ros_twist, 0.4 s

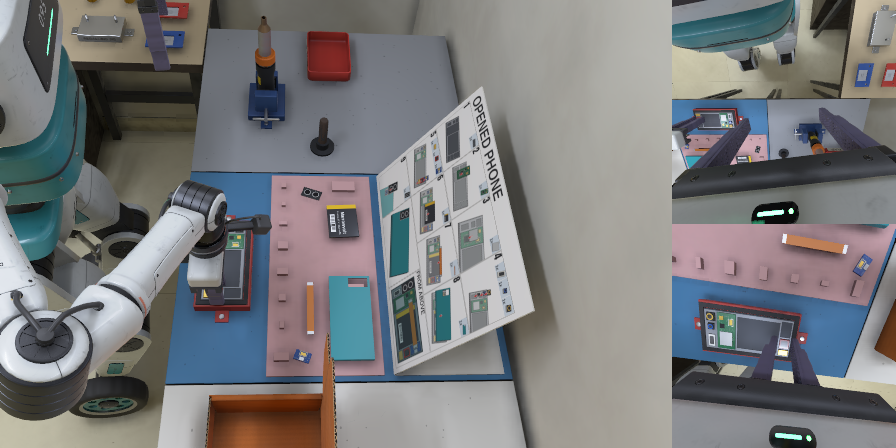R 337 -279 38, 0 0 -100, -14 -99 0, 25. L 291 90 285, 0 0 -100, 0 100 0, 128. Base. Camera 398 -758 981, 15 52 -84, 98 -17 7

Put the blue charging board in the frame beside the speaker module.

right_twist: {linear: {x: 0.000, y: -0.001, z: 0.017}, angular: {x: 0.00, y: 0.00, z: 0.00}}
right_gripper: {position: 0.032}
left_twist: {linear: {x: 0.000, y: 0.000, z: 0.000}, angular: {x: 0.00, y: 0.00, z: 0.00}}
left_gripper: {position: 0.128}
cmd_vel: {linear: {x: 0.000, y: 0.000}, angular: {z: 0.000}}
